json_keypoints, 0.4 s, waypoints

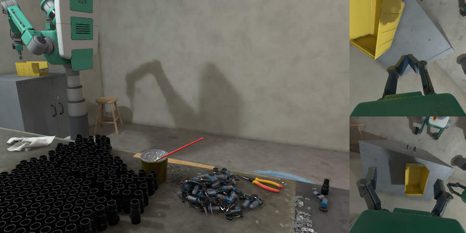R 450 -310 1237, 0 0 -100, 0 100 0, 116. L 559 -28 1077, 29 -23 -93, -73 57 -37, 0. Base. Camera -1455 1720 1248, 31 -90 -29, -95 -32 0
{"right": {"points": [450.6, -310.1, 1357.3, 450.4, -377.9, 1237.1, 450.4, -241.9, 1237.4]}, "left": {"points": [524.3, -1.1, 1188.6, 551.6, -22.4, 1073.3, 566.2, -33.9, 1080.6]}, "base": [0.0, 0.0, 0.000]}

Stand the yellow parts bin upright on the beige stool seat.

{"right": {"points": [450.7, -309.6, 1357.2, 450.7, -377.5, 1237.2, 450.7, -241.5, 1237.3]}, "left": {"points": [550.7, -23.9, 1189.0, 561.0, -35.6, 1066.3, 597.8, -77.7, 1088.1]}}
